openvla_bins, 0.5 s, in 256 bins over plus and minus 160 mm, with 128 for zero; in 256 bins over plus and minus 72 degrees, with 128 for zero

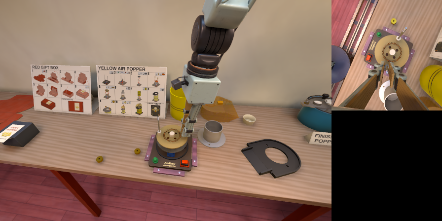R 80 75 587, -11 79 60, -12 -61 78, 14. Base. Camera 545, -3 -78 -62

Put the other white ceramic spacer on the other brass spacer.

129 132 131 128 128 128 0 128 128 128
